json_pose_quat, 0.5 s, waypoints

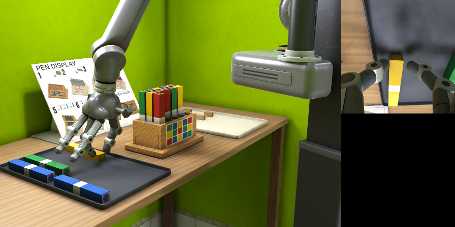R 434 418 45, 12 9 -99, -32 95 5, 31, tips 0 -28 176, 30 122 159, 0 26 178, -30 125 157. Base. Camera -644 863 433, 82 -53 -24, -54 -84 0
{"arm": {"position": [0.434, 0.418, 0.045], "rotation": [0.065, -0.159, 0.984, 0.033], "gripper": 0.031, "thumb": [0.000, -0.028, 0.176], "index": [0.030, 0.122, 0.159], "middle": [0.000, 0.026, 0.178], "ring": [-0.030, 0.125, 0.157]}, "base": [0.000, 0.000, 0.000]}

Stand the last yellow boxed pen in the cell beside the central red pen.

{"arm": {"position": [0.434, 0.415, 0.034], "index": [0.030, 0.125, 0.156]}}
